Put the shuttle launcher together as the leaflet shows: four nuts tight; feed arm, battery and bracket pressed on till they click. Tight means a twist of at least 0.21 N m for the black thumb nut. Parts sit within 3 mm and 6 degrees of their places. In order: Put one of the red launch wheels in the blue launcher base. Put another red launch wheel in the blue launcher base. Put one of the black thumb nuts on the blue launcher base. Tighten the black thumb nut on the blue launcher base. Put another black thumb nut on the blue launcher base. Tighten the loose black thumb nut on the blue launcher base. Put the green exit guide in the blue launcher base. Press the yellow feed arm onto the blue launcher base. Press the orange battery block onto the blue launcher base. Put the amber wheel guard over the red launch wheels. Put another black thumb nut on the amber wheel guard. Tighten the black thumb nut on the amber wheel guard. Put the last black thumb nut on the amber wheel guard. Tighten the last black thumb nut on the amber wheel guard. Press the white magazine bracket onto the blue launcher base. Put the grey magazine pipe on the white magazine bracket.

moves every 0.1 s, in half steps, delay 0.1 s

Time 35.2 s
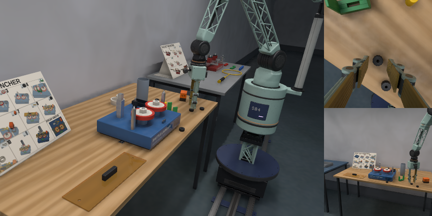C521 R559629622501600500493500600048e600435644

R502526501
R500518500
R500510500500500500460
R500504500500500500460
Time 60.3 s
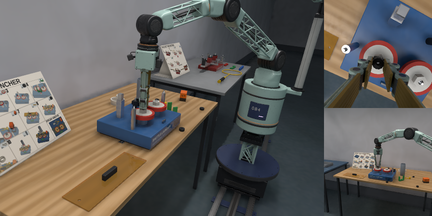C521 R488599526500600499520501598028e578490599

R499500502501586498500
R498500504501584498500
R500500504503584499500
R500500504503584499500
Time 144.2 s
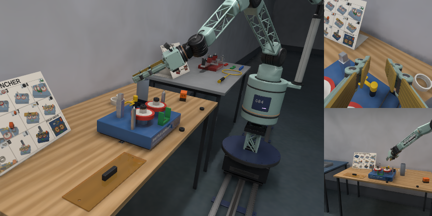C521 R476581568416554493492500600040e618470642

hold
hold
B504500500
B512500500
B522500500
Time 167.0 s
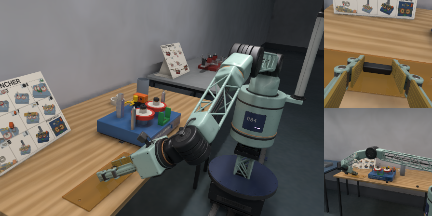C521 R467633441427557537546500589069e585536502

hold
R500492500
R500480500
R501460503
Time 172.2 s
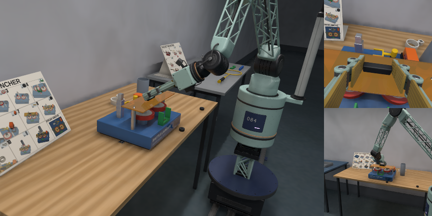C521 R496592540426557536543500590069e596441555

hold
hold
R500500500500500500517
hold
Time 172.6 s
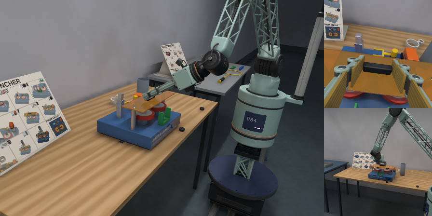C521 R496592540426557535543500590069e596441555

hold
hold
hold
hold
R500492500
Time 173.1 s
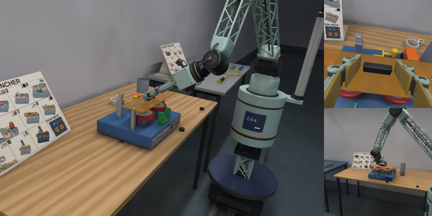C521 R496592540426557535543500590086e596441555

R500482500
R500464500
R502452501
R510446503498500495500
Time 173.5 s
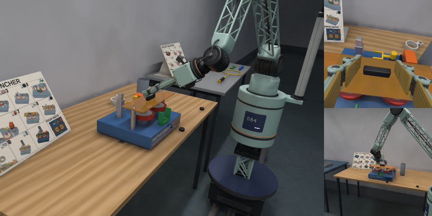C521 R496587540426557535543500590086e598439557

R521452506493500487461
R538468510489500477500
R554490514485500468500
R566516515480502459500
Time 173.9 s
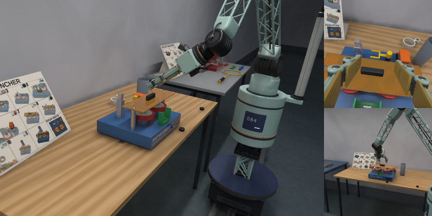C521 R502579541433567532543500590081e605429566

R573532519480502452500
R574540517478500451500
R568540516478500455500
R563540516480502456500
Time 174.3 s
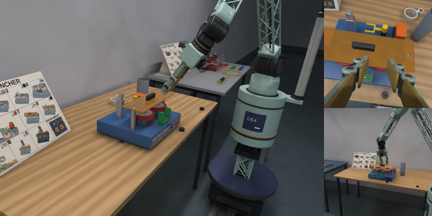C521 R517585545456587521543500590047e608421579

R563544514480502456500
R563554514480500456500
R562562515480500459500
R554574514483500462500
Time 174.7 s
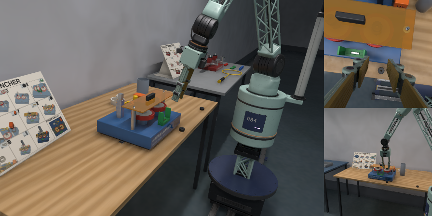C521 R530594547481598509543500590047e605420586

R544580511485502468500
R528584507488502478500
R515580505493500487500
R507566504
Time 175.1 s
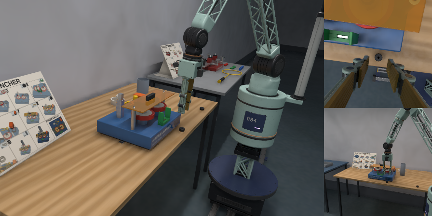C521 R538611549498600501544500590047e593426586

R504550502
R502532501
R500520500
R500510500
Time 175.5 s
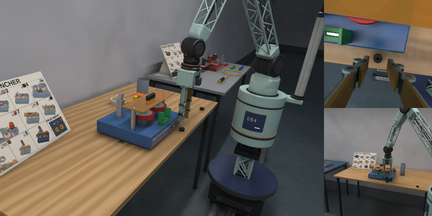C521 R538620550500600500543500590047e586432582

hold
hold
hold
R500506500
R500514500
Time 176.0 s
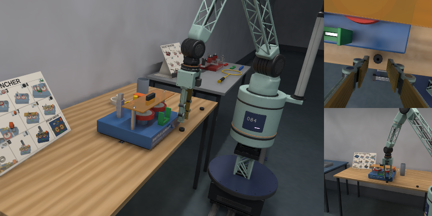C521 R538621550500600500543500590047e585433582

R503526499
R503536499
R503542499
R503542499
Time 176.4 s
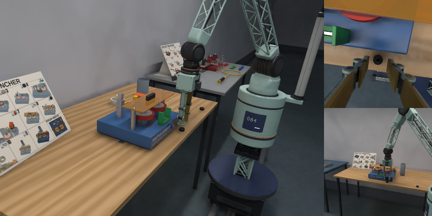C521 R538626549500600500543500590047e582436579

R503534499498500499500
R500526500
R500516500500500500500
R500510500500500500460
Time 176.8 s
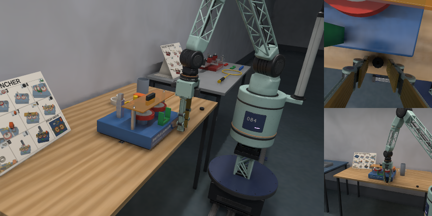C521 R539633549500600500543500590047e577440577

R500504500500500500460
R500500500500500500460
hold
R500500500500500500463
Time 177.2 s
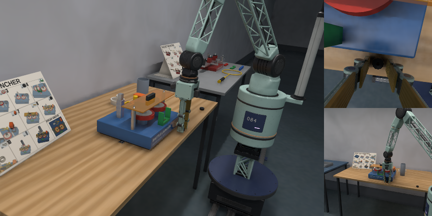C521 R539635549501600500543500590037e577441576

hold
hold
hold
R500490500
R500480500
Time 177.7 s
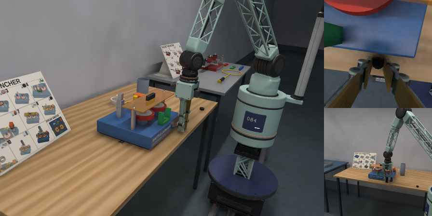C521 R539635549501600500543500590028e577441576

R500462500
R498446499
R496422498
R492408494500496500500
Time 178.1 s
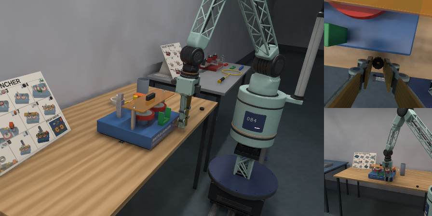C521 R539627549500600500543500590028e581436579

R480400486501492498500
R467398477501490498500
R448400465502484496500
R434406453501478498500
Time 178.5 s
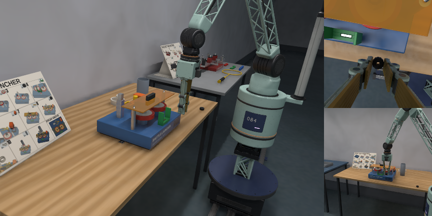C521 R535607547500600499539501592028e592426586

R417418443501474498500
R407432435500470500500
R399450429499468502500
R395464425498466504500
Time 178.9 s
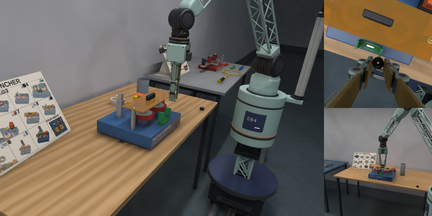C521 R519589536502600501521499598028e591427586

R389478422498464504500
R389488422498464504500
R394502426496466503500
R406512433496470504500
